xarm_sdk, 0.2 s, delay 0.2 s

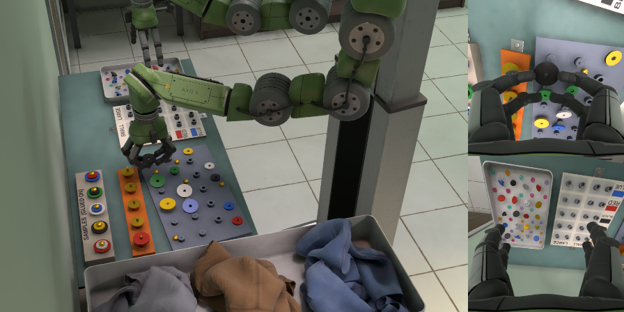R 395 -419 164, 0 0 -100, 0 100 0, 126, tips 18 -74 147, 18 74 147, -18 74 147, -18 -74 147. L 497 -79 41, 0 -1 -100, -100 -5 0, 31, tips 18 24 131, 18 -23 131, -18 -13 128, -18 13 128. Base. Camera 803 1208 1174, -30 -70 -65, -92 38 0
right.set_servo_cartesian([394.7, -419.1, 163.6, 179.9, -0.1, 180.0])
right.set_gripper_position(850)
right.move_thumb(18.4, -73.9, 146.7)
right.move_index(18.4, 73.7, 146.7)
right.move_middle(-18.4, 73.7, 146.7)
right.move_ring(-18.4, -73.7, 146.7)
left.set_servo_cartesian([496.7, -78.9, 40.6, -179.7, -0.4, -87.1])
left.set_gripper_position(210)
left.move_thumb(18.4, 24.0, 131.2)
left.move_index(18.4, -23.1, 130.9)
left.move_middle(-18.4, -13.2, 127.7)
left.move_ring(-18.4, 13.4, 127.7)
base.move(0.0, 0.0, 0.0)

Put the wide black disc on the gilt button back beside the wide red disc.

right.set_servo_cartesian([394.8, -418.6, 163.8, 179.9, 0.0, 180.0])
right.move_ring(-18.4, -73.6, 146.7)
left.set_servo_cartesian([530.3, 3.7, 56.6, -179.8, -0.3, -87.1])
left.set_gripper_position(111)
left.move_thumb(18.4, 19.3, 128.9)
left.move_index(18.4, -16.7, 128.7)
left.move_middle(-18.4, -15.7, 129.0)
left.move_ring(-18.4, 15.9, 129.0)
base.move(0.1, 0.0, 0.0)
